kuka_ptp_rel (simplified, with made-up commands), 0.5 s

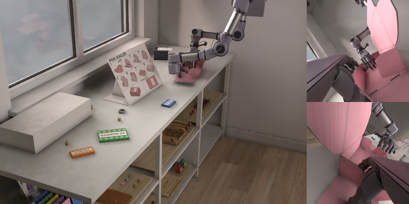R joints 0 -9 92 29 -93 -88, 364 -109 795, -3 1 -100, 0 100 1, 90, tips 16 -6 124, 25 97 126, 5 100 124, -16 100 121, -38 96 106. L joints 14 11 65 89 -91 -102, 428 119 840, 4 -67 -74, 0 74 -67, 94, tips 14 8 124, 25 -101 125, 5 -101 125, -16 -101 122, -39 -99 105. Torso joints 640. Base. Camera -43 2796 1793, 22 -89 -41, -97 -24 1

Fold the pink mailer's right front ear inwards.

R: GRIP(87.3)
R: SET_thumb({thumb_x -0.2, thumb_y -3.4, thumb_z -0.3})
R: SET_index({index_x -0.2, index_y 1.4, index_z 0.0})
L: PTP_REL {A1 -1.88, A2 -8.81, A3 4.26, A4 -8.32, A5 3.25, A6 2.60}
L: GRIP(92.6)
L: SET_thumb({thumb_x 1.1, thumb_y -1.3, thumb_z 0.8})
